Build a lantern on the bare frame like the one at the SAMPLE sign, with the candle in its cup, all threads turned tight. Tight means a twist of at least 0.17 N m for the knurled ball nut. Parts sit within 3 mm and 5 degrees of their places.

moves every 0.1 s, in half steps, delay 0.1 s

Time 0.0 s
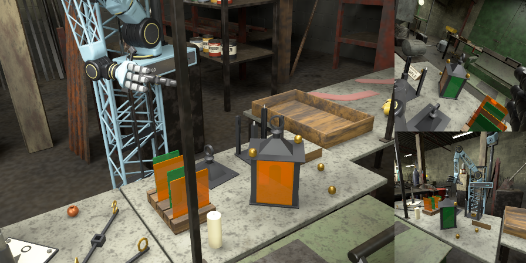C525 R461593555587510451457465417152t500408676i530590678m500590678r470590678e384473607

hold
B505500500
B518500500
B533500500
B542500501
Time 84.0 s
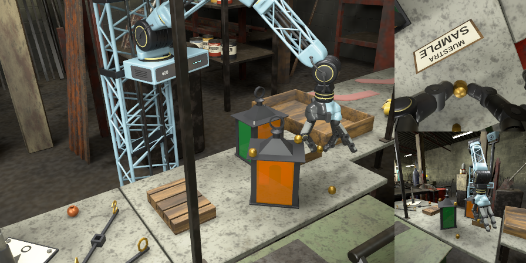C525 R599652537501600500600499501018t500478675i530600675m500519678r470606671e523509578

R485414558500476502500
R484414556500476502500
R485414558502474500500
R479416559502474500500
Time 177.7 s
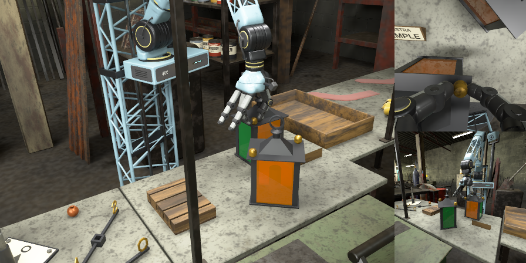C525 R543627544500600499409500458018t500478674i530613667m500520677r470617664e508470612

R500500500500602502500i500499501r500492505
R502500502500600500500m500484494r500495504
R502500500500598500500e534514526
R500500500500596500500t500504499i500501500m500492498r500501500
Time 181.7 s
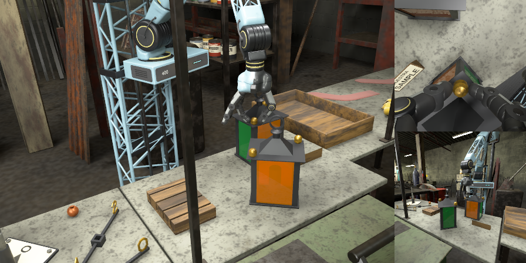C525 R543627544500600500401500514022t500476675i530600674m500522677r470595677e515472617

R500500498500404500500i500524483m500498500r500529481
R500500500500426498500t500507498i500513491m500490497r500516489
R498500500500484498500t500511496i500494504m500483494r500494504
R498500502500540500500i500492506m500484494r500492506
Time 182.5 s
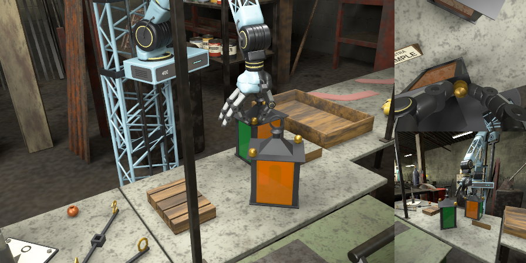C525 R543627544500600499400500494018t500478675i530610668m500520677r470609668e512471615

R500500502500598502500i500492505r500492504
R500500502500596500500i500492504r500493504
R500500502500590500500i500492504r500495503
R502500500500570500500r500495503
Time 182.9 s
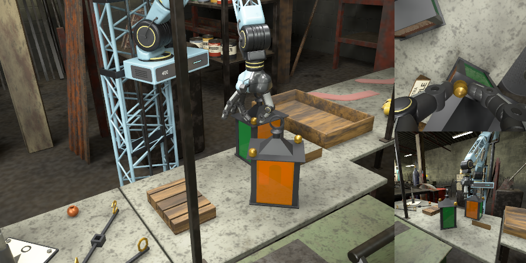C525 R543627544500600499422500563018t500478675i530600674m500520677r470600673e521474622

R502500500500536500500
hold
hold
Rt500510496m500486495
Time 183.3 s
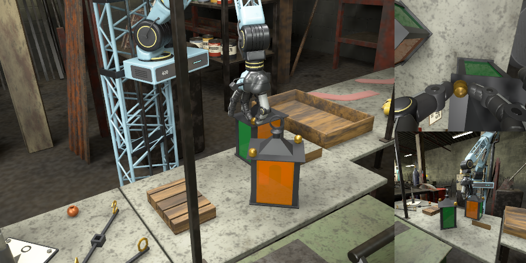C525 R543627544500600500447500585018t500478675i530595676m500520677r470595676e525476625

Rt500504499m500494498
Rt500499500m500500501
Rm500501500
Rt500499500
Rt500499500m500500499
Rm500501500
R500500500500488500500t500499500m500501500
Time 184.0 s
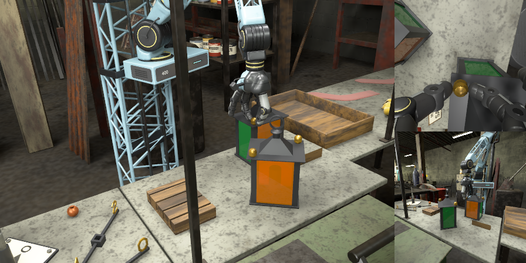C525 R543627544500600500447500585023t500476676i530595676m500522678r470595676e525476625

R500500500500472500500
R498500500500444500500
R500500500500418500500t500499500i500509496r500509496
R498498500500406500500i500517491r500517491
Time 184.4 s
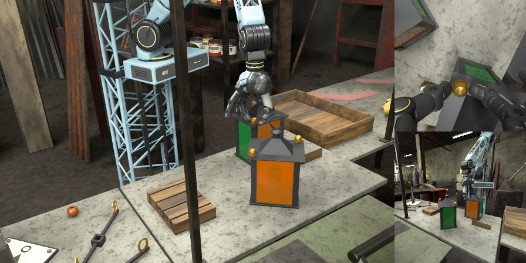C525 R543627544500600499423500564024t500475676i530595676m500523678r470596676e522475623

R500498500500402500500t500501500i500528481r500527482
R500498500500402498500t500505500m500497500
R500498500500406498500i500512490m500496500r500512490
R498500500500438500500t500505500
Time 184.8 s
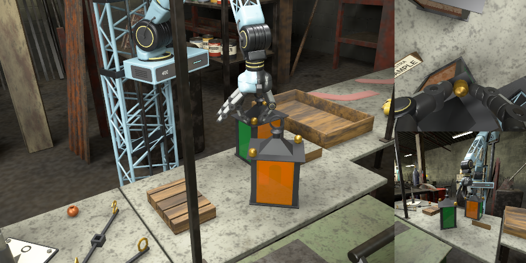C525 R543627544500600499400500495022t500477676i530623659m500522678r470622659e514471616

R500500500500476500500t500506498i500499501m500491497r500499500
Rt500515494i500494505m500478491r500493505
Rt500523489i500493506m500466483r500492506
Rt500523489i500492506m500466483r500493506
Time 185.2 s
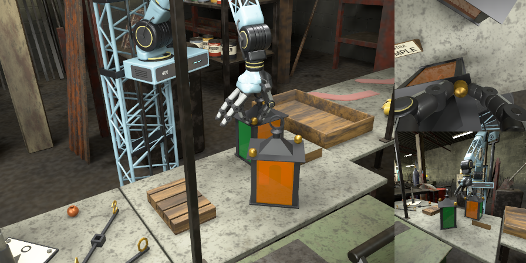C525 R543627544500600499403500476017t500479676i530621660m500520677r470619661e511470614

R500498500500502500500t500524489i500492506m500465483r500493505
R500498500500516500500i500492506r500492505
R500498500500532500500i500492505r500492505e505502507
R500498500500528500500i500492505r500492505
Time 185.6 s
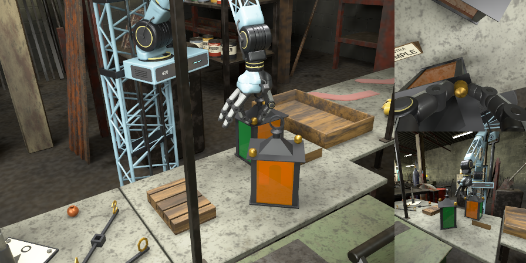C525 R543627544500600499401500484016t500480675i530611668m500520677r470610667e512471614

Ri500492505r500493504
Ri500492505r500493504
Ri500492504r500494504
R500498500500502500500i500495502r500494503
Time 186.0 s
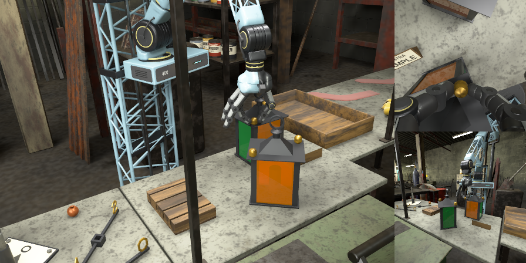C525 R543627544500600499400500492016t500480675i530601674m500520677r470602672e512471615

Ri500497501r500494503
R500498500500504500500i500497501
R500498502500514500500
R500498502500522500500
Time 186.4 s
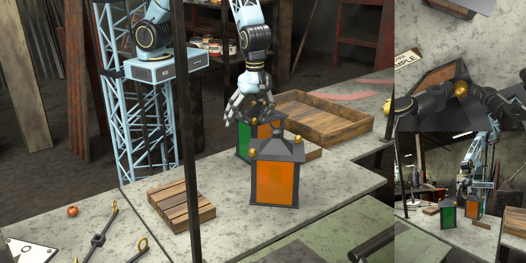C525 R543627544500600500400500495016t500480675i530596676m500520677r470596676e512471615

R500498500500526500500
R498498500500526500500
R500498502500526500500
R500498502500526500500
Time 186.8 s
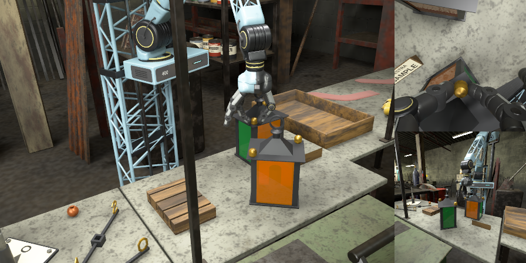C525 R543627544500600499401500514016t500480675i530595676m500520677r470595676e514472616

R500498502500526500500
R500498502500526500500
R500498502500526500500
R500498502500524500500
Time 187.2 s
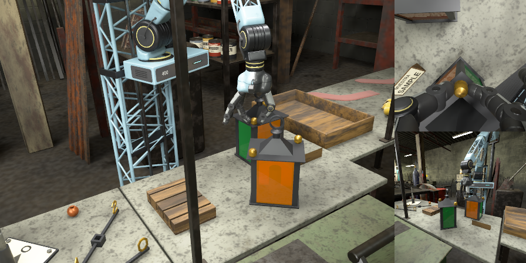C525 R543627544500600499405500532017t500480675i530595676m500520677r470595676e516473618

R500498502500518500500
R500498502500512500500
R500500500500494500500
hold
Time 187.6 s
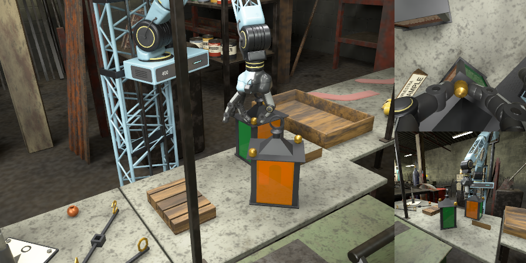C525 R543627544500600499409500541017t500480675i530595676m500520677r470595676e518473619

hold
hold
hold
R500500500500506500500
R500500500500512500500
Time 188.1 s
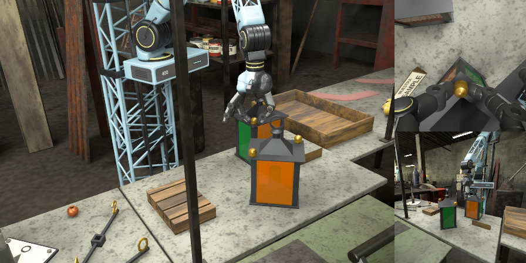C525 R543627544500600499408500538016t500480675i530595676m500520677r470595676e518473619

R500500502500512500500
R500498502500512500500
hold
hold
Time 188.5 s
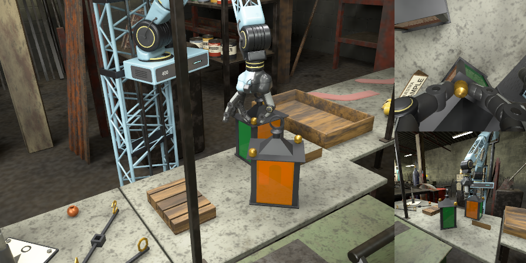C525 R543627544500600499411500545017t500480675i530595676m500520677r470595676e518473620

Rt500518493m500473488
Rt500506498m500490497
Rt500499500m500500501
R500500500m500501500
hold
Rt500500499m500500499
Rt500498499m500501499
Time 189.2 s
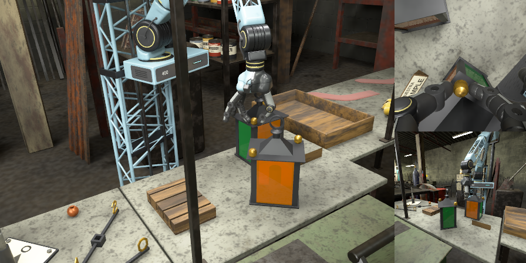C525 R543627544500600499411500546022t500477675i530595676m500523678r470595676e519473620

hold
Rt500498500
Rt500499500
hold
Rt500499501i500514493r500514493
Ri500520489m500500501r500520489
Rt500499501i500519488m500501501r500519488
Rt500499500i500515489r500515489
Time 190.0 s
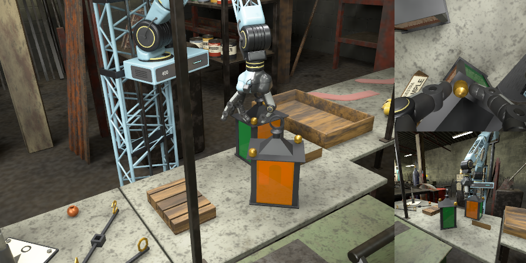C525 R543627544500600499411500546025t500475676i530607670m500523678r470607670e519473620

Ri500511492r500511492
R500496500t500498500i500507494m500501500r500507494
R500482500t500497500m500503500r500503497
R500464500i500502498r500502498
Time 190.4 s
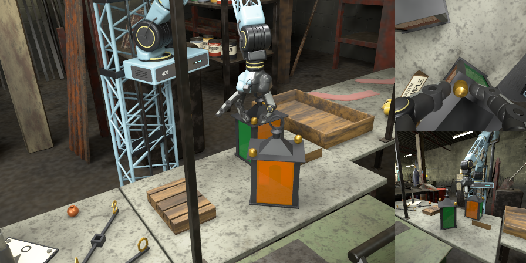C525 R543627544500600499411500546027t500474676i530623659m500524678r470623659e519473620

R498438502r500503497
R498416502
R500402500r500505496
R500398502r500503497
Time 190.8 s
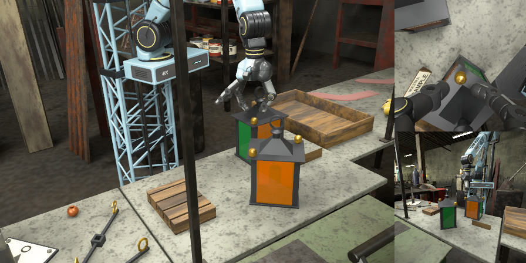C525 R543614544500600499411500546032t500471676i530624657m500527678r470620661e513467626

R492402513r500505496
R477410526r500505496
R462430544
R454452555r500502498
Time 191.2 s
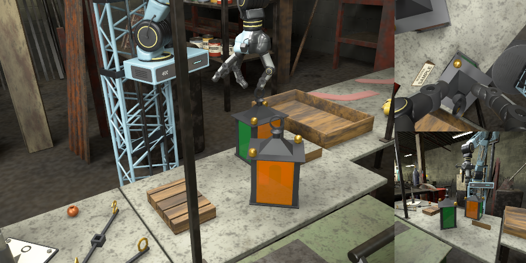C525 R541593547500600499411501546032t500471676i530624657m500527678r470622659e501458635

R461470548
R474482534
R487494518
hold
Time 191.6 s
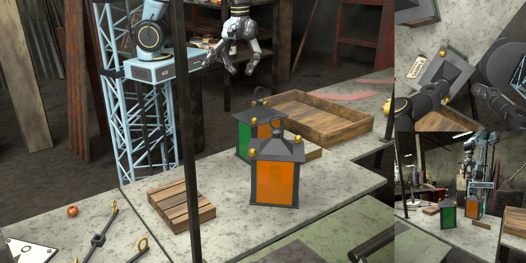C525 R532585556500600499411501546032t500471676i530624657m500527678r470625657e487451642

R500500500
hold
hold
hold
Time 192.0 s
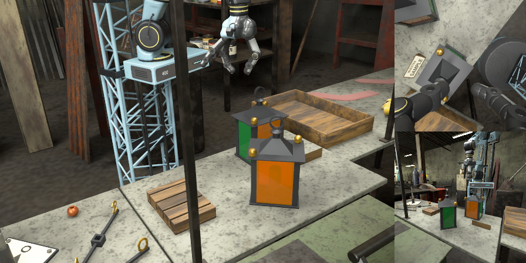C525 R532585557500600499411500546032t500471676i530624657m500527678r470625657e486451643

hold
hold
hold
hold
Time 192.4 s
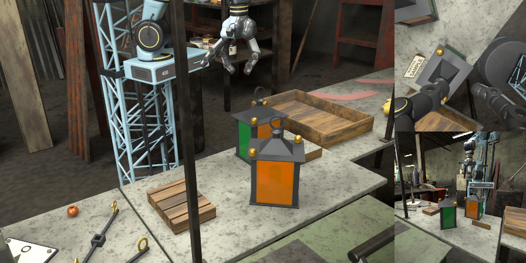C525 R532585557500600499411500546032t500471676i530624657m500527678r470625657e486451643

hold
hold
